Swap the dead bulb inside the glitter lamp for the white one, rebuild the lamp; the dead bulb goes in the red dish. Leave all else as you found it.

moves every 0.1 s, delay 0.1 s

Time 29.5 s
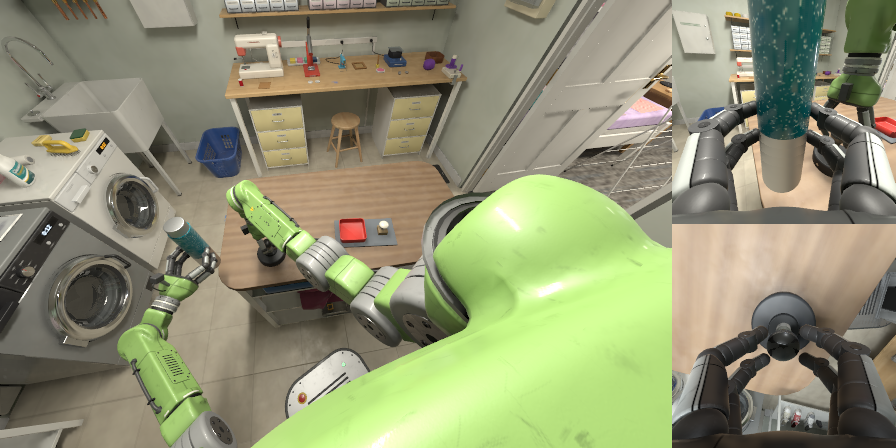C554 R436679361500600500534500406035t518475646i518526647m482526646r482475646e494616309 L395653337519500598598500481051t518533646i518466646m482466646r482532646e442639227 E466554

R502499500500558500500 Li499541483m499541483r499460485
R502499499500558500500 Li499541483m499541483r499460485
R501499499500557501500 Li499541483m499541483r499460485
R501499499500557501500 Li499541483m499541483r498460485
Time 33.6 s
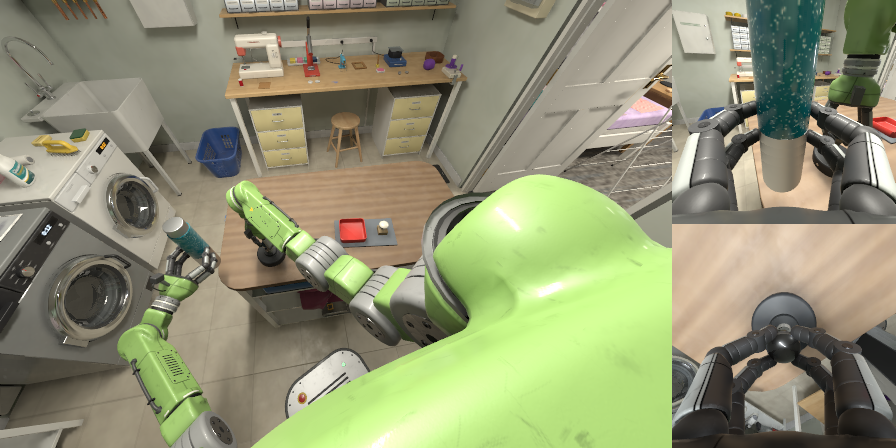C554 R436680361500600501595500468013t520486644i518515645m482515645r482484645e494615309 L395653337519500598598500481051t519532646i518466646m482466646r482533646e442639227 E466554

R501499499500443500500i501469483m501469483r501532482 Li499541483m499541483r499460485
R501499498500443500500 Li499541483m499541483r499460485
R501499498500442500500 Li499541483m499541483r499460485
R501499498500442500500 Li499541483m499541483r499460485
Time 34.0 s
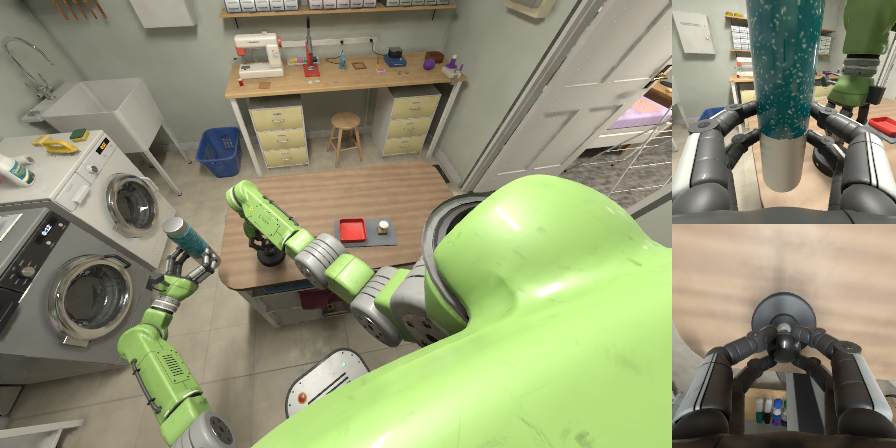C554 R436680361500600500587500548013t520486644i518515645m482515645r482484645e494612310 L395653337519500598598500481051t519532646i518466646m482466646r482533646e442639227 E466554

R501499498500446500500 Li499541483m499541483r499460485
R501499498500466501500t498519490i501468482m501468482r501532482 Li499541483m499541483r499460485
R502499498500487501500 Li499541483m499541483r499460485
hold
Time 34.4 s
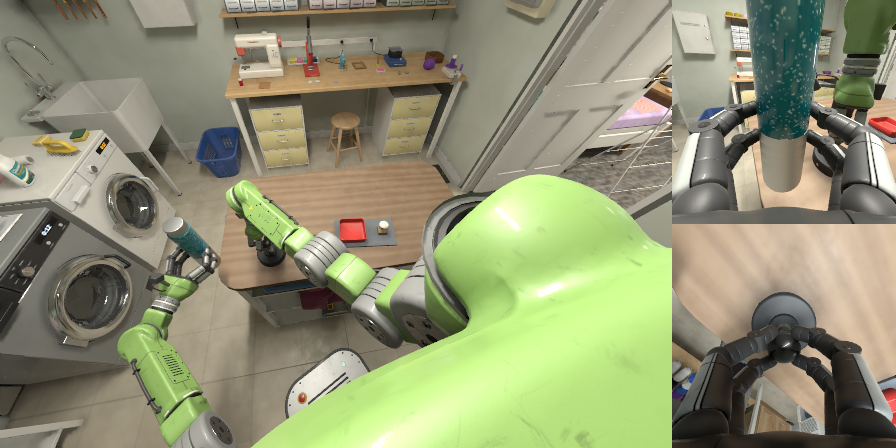C554 R436680361500600500543500590013t519486644i518515645m482516645r482484645e495611309 L395653337519500598598500481051t519532646i518466646m482466646r482533646e442639227 E466554

R501499499500500500500
Rt498520490i501467482m501467482r501533482
Ri501467482m501467482r501533482
Ri501467482m501467482r501533482
